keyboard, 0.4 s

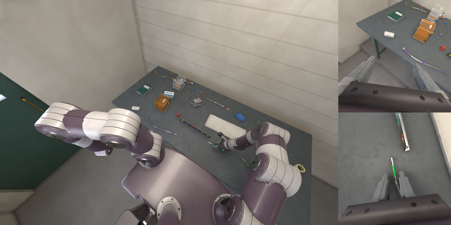R 371 888 280, -29 93 24, 63 -1 77, 26. L -302 694 331, 5 64 77, 100 2 -9, 94. Base. Camera 910, 0 83 56, 100 0 0

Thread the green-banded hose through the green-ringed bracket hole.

R> f10
